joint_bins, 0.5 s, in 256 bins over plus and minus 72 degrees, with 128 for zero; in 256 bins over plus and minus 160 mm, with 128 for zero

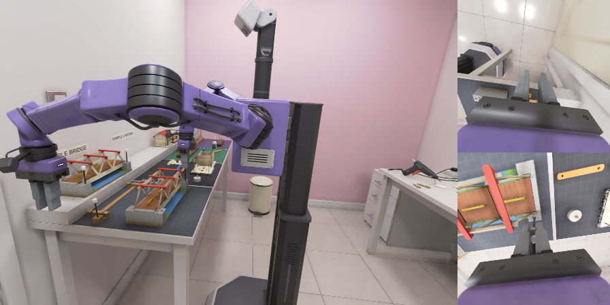R joints 118 32 59 125 79 76 60, 374 -79 128, 3 0 -100, 5 -100 0, 13. L joints 121 56 45 79 -43 -91 -46, 560 420 162, 0 0 -100, 100 5 0, 21. Torso joints 753. Base. Camera 47 855 449, 13 -96 -25, -99 -14 5

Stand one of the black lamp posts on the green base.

126 127 127 127 126 126 130 0 128 128 128 128 128 128 128 57 128 128 128 128
